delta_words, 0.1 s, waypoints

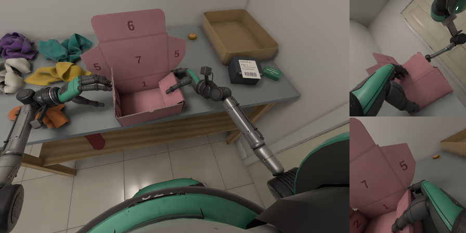R -7 444 431, -90 43 8, 8 -2 100, 96, tips 23 -13 122, 21 101 126, 4 106 125, -12 107 122, -28 104 102. L -251 423 330, 79 57 21, -55 82 -15, 85, tips 15 3 125, 21 -97 125, 4 -96 125, -12 -97 122, -28 -98 106. Base. Camera 1286, 2 86 51, 100 -2 0

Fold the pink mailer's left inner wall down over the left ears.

R left 1 down 6 near 2 tipaway 1 ccw 1 close 11t490505501i500497501m500500500r500500500l500501499 L right 39 down 5 away 3 tipaway 0 open 1t500500500i499501501m500500500r500500500l500500500 B500500500
